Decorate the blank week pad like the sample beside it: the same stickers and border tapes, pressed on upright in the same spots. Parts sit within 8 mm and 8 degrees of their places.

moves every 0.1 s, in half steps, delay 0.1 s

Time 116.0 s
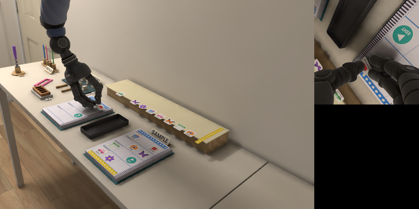C526 R443631516548587492414549514007t500485677i515514678m485514678e443485452

R489506502500500500500e501512503
Re503508499
hold
hold
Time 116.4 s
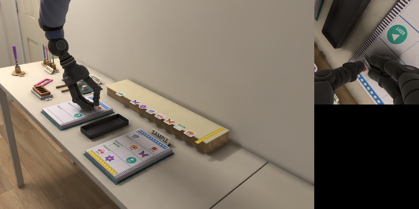C526 R442633516548587492414549514007t500485677i515514678m485514678e442487453

hold
hold
hold
R493502502501496509500
R491506501500494519500
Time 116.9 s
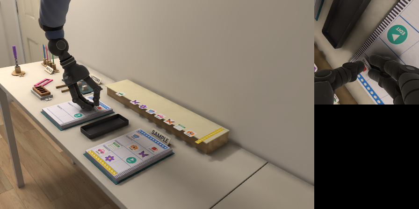C526 R442633516548587492414548514007t500485677i515514678m485514678e442487453

R500506500499494527500
R506504500498494531500e530508443
R510502501499496534500m500501500
R508502503499496535500
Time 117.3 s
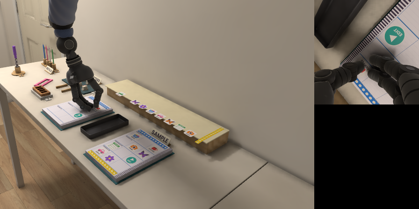C526 R442635516531595493406532510006t500485677i515513678m485512678e448488443

R510502501499496535500m500503501
R508502501499498534500
R506502500502500526500m500504502
R504504501501500517500t500495500i500505500m500509502
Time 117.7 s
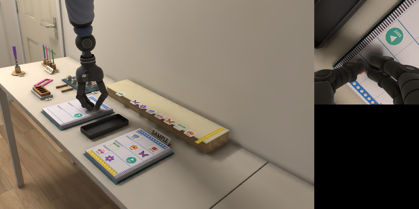C526 R443635516506600493400506507005t500485677i515513678m485512677e453492432

R497504501500500513500t500493500i500506500m500511501
R493502502501500511500t500491501m500511501
R494502500501502509500t500492502m500509501
R496498501501502509500t500493502m500503500
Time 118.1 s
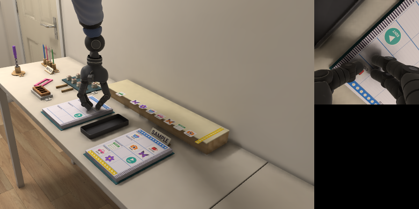C526 R443635516495600494400496508015t500482675i515518678m485521678e455494429

R496492501500500506500t500493502m500497500
R497486501499500504500t500494502
R497486501499500504500t500497502m500496500
R498494499t500503500
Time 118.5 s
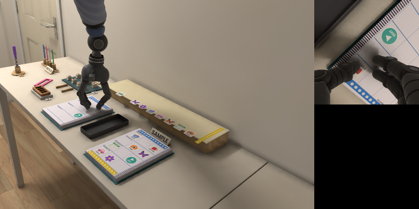C526 R443634517490599494401491508023t500475677i515519678m485522678e455494427

R498508499t500504499
R497518501t500504499e500512506
R497512501
hold
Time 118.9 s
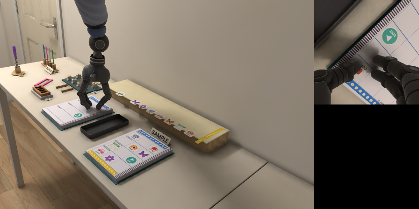C526 R443635516489599494401490508018t500479676i515519678m485520678e455495427

R494508500
hold
R494506500t500503501i500496500m500496500
R491494501t500502500i500497499m500497499
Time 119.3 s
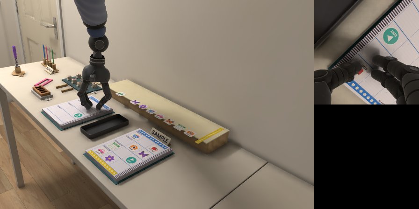C526 R443635516490599494401491508017t500480676i515519678m485520678e455494428

R489480501502498501500t500510497i500491497m500490497
R500466500506494489500t500519492i500485494m500484494
R513458498507488479500
R530462498509486473500t500493504i500505503m500506503
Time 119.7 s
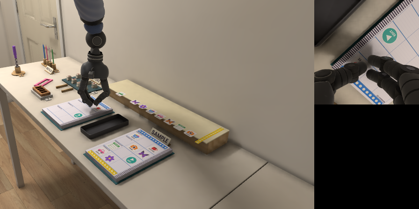C526 R444630517496600496400496505000t500493672i515508674m485507675e456491426

R546468501510484470500t500488505e497462490
R551474500511484468500m500509503e497466490
R549478500511484468500e498472489
R545480498510484470500m500501500e505494480
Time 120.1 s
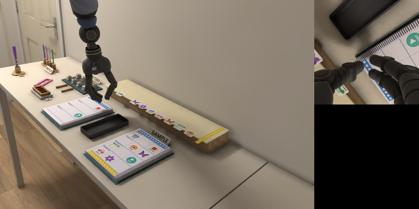C526 R455624517518598505402519493009t500483676i515515678m485515678e455482423

R542480500511484468500e513518467
R540482499511484468500e513520468
R541486497511484468500e508510477
R542488500511484468500
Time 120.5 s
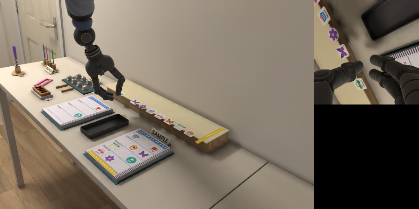C526 R465620517539591516411542483011t500482676i515515678m485516678e457482417

R542498500511486468500e513530468
R538518500510492472500e517564474
R535536497508500475500e513568486
R523538500508502482500e511566493
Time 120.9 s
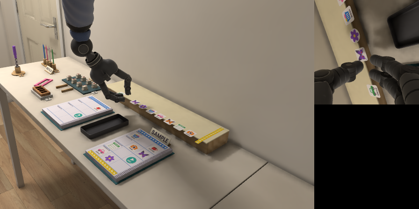C526 R475622516556579526423561480011t500482676i515515678m485516678e459487412

R513530500505500487500e511568485
R504514499503500492500e508546484
hold
hold
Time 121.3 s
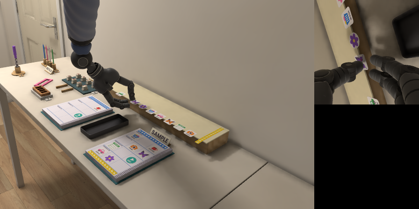C526 R479627516562573528428568483011t500482676i515515678m485516678e461499410

hold
R499500502
R504500501
R504498501501502498500
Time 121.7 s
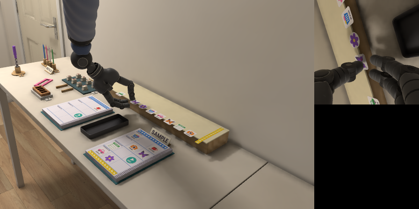C526 R479627516562573528428568483011t500482676i515515678m485516678e461499410

R502496501
R501494503
R502490501
R500490500
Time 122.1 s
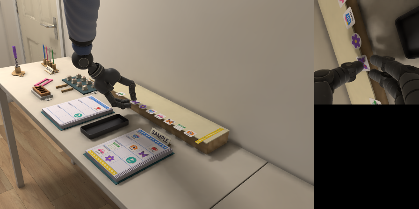C526 R480627517563572527429568484011t500482676i515515678m485516678e461499410

R500490500
R502490501
R502490501
R500486500
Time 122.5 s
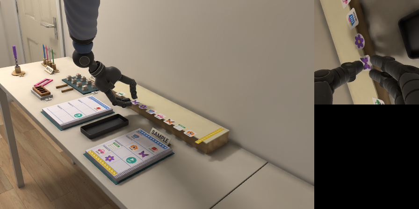C526 R481625517563572527429568484011t500482676i515515678m485516678e461498409

R497480501
R496472501
R494462500
R492454499
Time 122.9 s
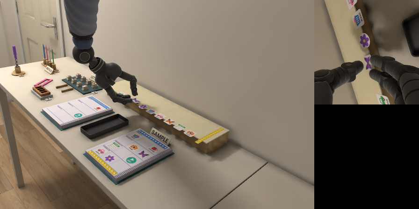C526 R481621517563572528429568484011t500482676i515515678m485516678e461496408

R487452500497500501500t500502500i500499500m500498500e497470497
R472458501497500503500t500503499i500497499m500497499e496472507
R453470501498502506500t500502500i500499500m500498500e495482513
R450488491495510509500t500503499i500496499m500497499e493490527
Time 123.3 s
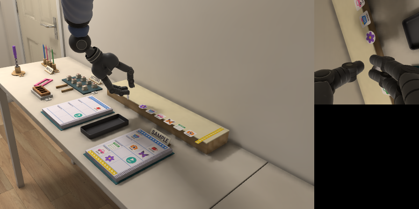C526 R477612516562574527428567483007t500484676i515514678m485514678e460490408

R456504481493520508500t500500501i500500501m500500501
R459518478493528508500i500501500
R457528477492532510500m500501500e482502570
R458530475492532512500i500501500e473474580
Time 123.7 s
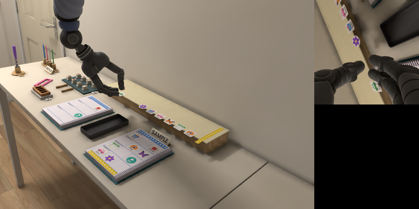C526 R468614512560579515421561492006t500485677i515514678m485514678e458489416

R458526475490532509500e465460583
R462522476493528508500e471478566
R469518479493524508500e480490546
R478514484494518506500e483490537
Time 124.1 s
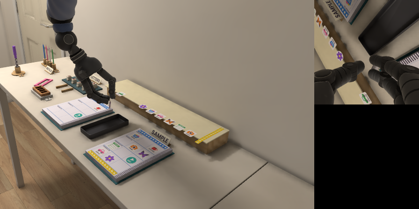C526 R459620506555583498417555507007t500485677i515514678m485514678e452482432

R484508490496512505500e487492527
R489502496e494498513
Re498502506
hold
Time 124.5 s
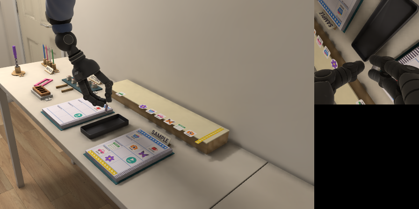C526 R457622504553585492416553512007t500485677i515514678m485514678e449480438

hold
hold
hold
hold
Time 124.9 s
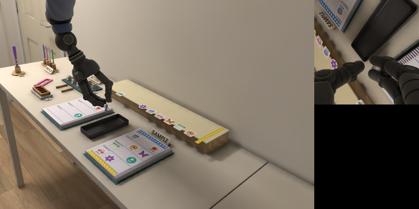C526 R457622504553585492416553512007t500485677i515514678m485514678e449480438

R487502502500502500500
R472506503499502502500
R460506505
R451506507499500502500
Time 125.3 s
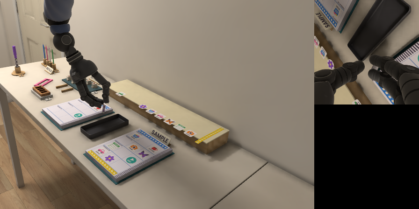C526 R453623505552585492416552513007t500485677i515514678m485514678e448481440

R453506509501500503500e490506522
R457504509501500503500e481488531
R462506506e474476538
R463510504499500502500e481492531
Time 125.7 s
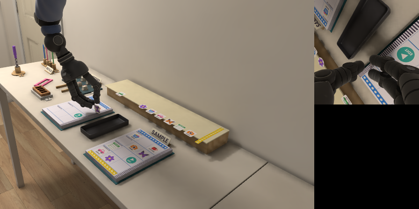C526 R444625506551586492415551513007t500485677i515514678m485514678e445480446

R466512505499500504500
R471514505501500504500
R473518504
R476520502
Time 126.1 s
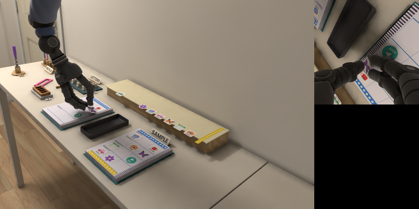C526 R437629507549587493414549513007t500485677i515514678m485514678e442480451

R478518503499500502500
R482516504
R489508502
hold
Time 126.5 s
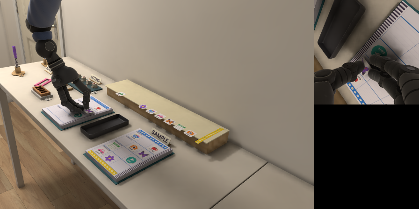C526 R433633508548587492413548513007t500485677i515514678m485514678e441484454

R498498499
hold
hold
hold
hold
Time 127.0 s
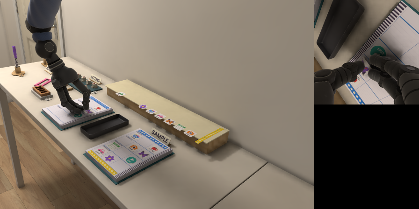C526 R433633508548588492413548513007t500485677i515514678m485514678e441484454

R492500504499496508500
R492502506501494517500
R499504504500494525500
R506504502500494532500e540508427
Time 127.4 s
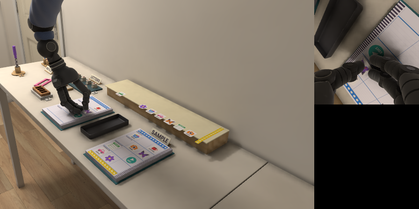C526 R432634508542590493410543511007t500485677i515514678m485514678e444485450

R508500501499496535500
R508500501499496535500m500501501
R508500503499496535500
R508502503499498534500m500502502
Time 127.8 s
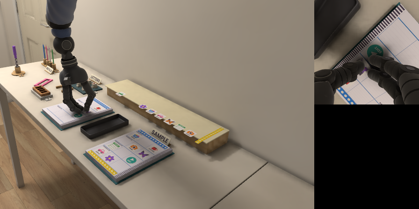C526 R433635509519598493402519507006t500485677i515513678m485512677e451486435

R506502502500500525500
R502502501501500517500t500496500i500504500m500508502
R497504501500500513500t500493500i500506500m500510501
R496502501501500511500t500491500m500511501
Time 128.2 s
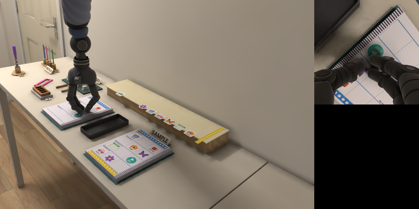C526 R435635509499600493400500507006t500485676i515515678m485513678e455490426

R494500500501502509500t500491501m500510501
R494498500499502508500e501502496
R494490500500500506500t500495502m500499500
R496484501t500496502m500496499
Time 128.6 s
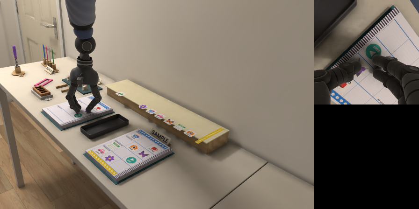C526 R434635509492599494401493507021t500478675i515520678m485524679e456490424

R498486499499500502500t500500501
R498496499499500502500t500503500
R497510501499500502500t500504499
R496518501m500499500
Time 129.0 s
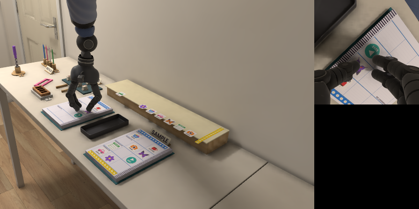C526 R434633509490599494401490507022t500476677i515520678m485521678e456489423

R497512501
R496508501t500500501
hold
hold
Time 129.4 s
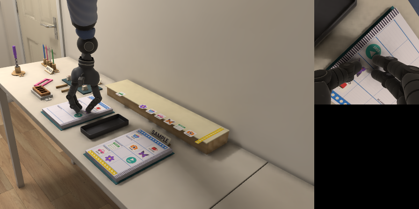C526 R434635509490599494401491507018t500479676i515520678m485520678e456491424

R491494501t500503501i500496500m500496500
R489478501500498500500t500505498i500494498m500495498
R507462498505492491500t500516493i500486495m500487495
R529454495508486482500t500523489i500481493m500482493
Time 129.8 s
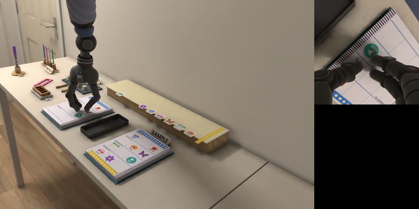C526 R434632509491599494401492506010t500483675i515516677m485516677e456490423

R553456493510482478500t500498501i500501501m500502501
R570462494510480476500t500499502i500500501m500500501e499458472
R572472495511480474500t500488506i500509504m500508504e506480464
R568482493513482473500m500505503e516512448
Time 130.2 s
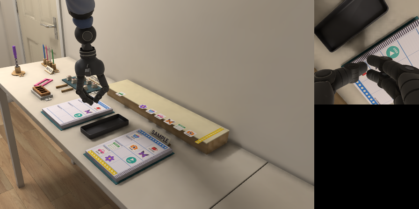C526 R447623508509600502401509492000t500490673i515509676m485510675e456480417

R566484493513480473500e514512446
R565486488512480472500
R565486490512480472500
R563488494513480473500e514522439
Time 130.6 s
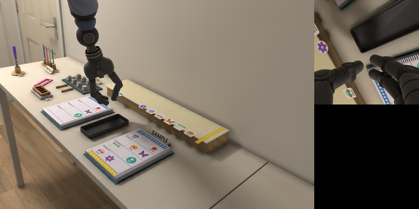C526 R463621506527595514407530479010t500483677i515515678m485515678e458480407

R563490494513480473500e519544426
R564494492512480472500
R561498495513482473500e512540434
R552502501513484473500e513562431
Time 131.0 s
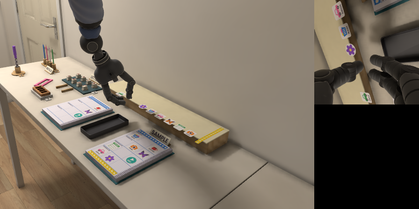C526 R478619505542587527419549468010t500483677i515515678m485515678e461484393

R544520502513492475500e511570449
R533536503512498477500
R520536505510500482500
R511528504508502490500
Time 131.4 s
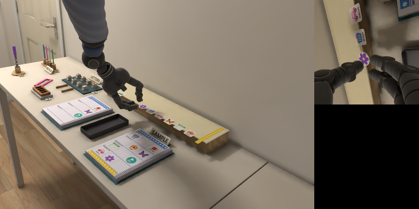C526 R488624506555576536431565469010t500482677i515515678m485515678e463496384

R504516501504502495500
hold
hold
hold
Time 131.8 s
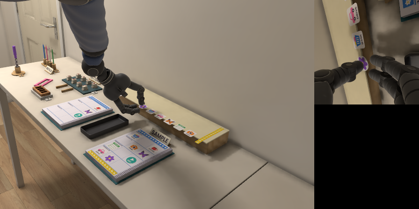C526 R489627506557573537432568471010t500482677i515515678m485515678e463500384

R502498501501498498500
R506500502e499520483
R504498501e503532480
R502496501e501526484
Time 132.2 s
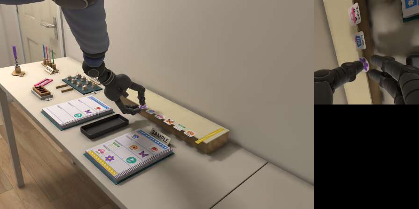C526 R490628506557572538433568471010t500482677i515515678m485515678e464502382

R502494501e500516487
R502490501
R501490503
R501490503
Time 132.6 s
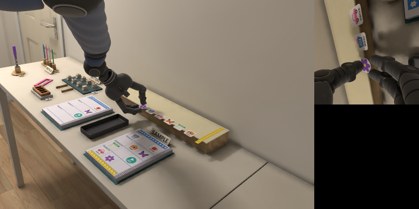C526 R491627506557572538433568471010t500482677i515515678m485515678e464505380

R502490501
R502488501
R500486500
R497480501
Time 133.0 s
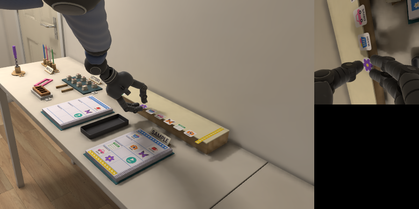C526 R492625506557572538433568471011t500482677i515515678m485516678e464504379

R496470501
R494460500
R492454499e498476493
R487452500i500499500m500499500e498472495
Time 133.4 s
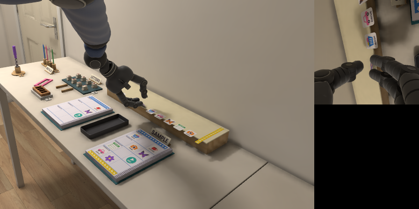C526 R492618506557572538433568471011t500482677i515515678m485516678e463501378

R471458499499500504500t500503499i500497499m500497499
R453470497496500507500t500502500i500499500m500498500
R437484493494506506500t500504499i500497499m500497499
R425496491494512506500t500500501i500500501m500500501e499490546
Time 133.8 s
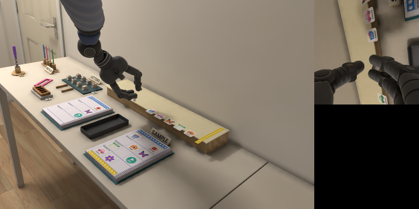C526 R485611505555575537431566470007t500484676i515514678m485514678e463495378

R412506491494516506500i500501500m500501500e498490569
R404510490492518506500i500501500m500501500e496494581
R400514489492518506500e493500595
R402518490492518506500e489500600
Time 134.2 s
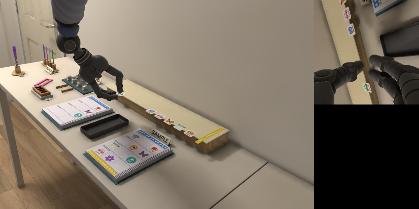C526 R465612502555579528425561476007t500484677i515514678m485514678e462493391

R406522489492518506500e485500599
R408522492492518506500e478490609
R416522493492516506500e467462616
R428520494492514506500e458442612
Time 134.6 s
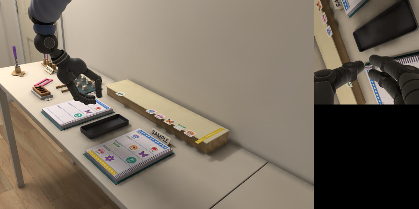C526 R446618500555582517420557483007t500484677i515514678m485514678e459491413

R437520493492512504500e458450600
R444522491494510504500e462466582
R458520494494508504500e475490555
R470516496497506503500e487508532
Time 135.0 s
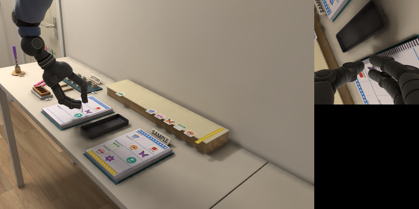C526 R433622498554584510417555487007t500484677i515514678m485514678e450480436

R482508498
hold
hold
hold
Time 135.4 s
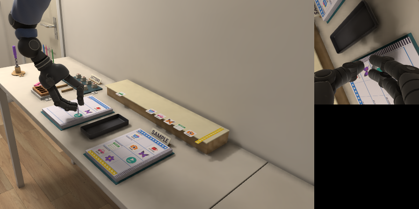C526 R430624498553584508416554488007t500484677i515514678m485514678e447480441

R482502502497502501500
R467506504497504503500e483492532
R456508504e468476550
R451504507499500502500e473484543
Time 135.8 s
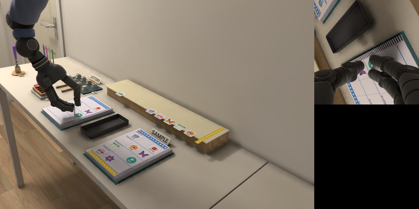C526 R426625498552585506415552489007t500484677i515514678m485514678e445480445

R454504503e483502530
R461504502499500504500e488510521
R466508501
R470510502
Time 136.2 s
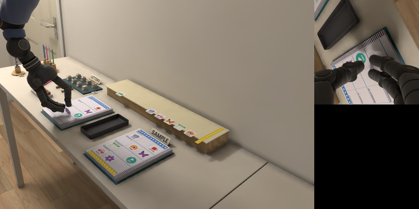C526 R417627499550586506415551489007t500484677i515514678m485514678e440478454

R471510505499500502500
R473510506
R478512503499502502500
R480514502499500504500
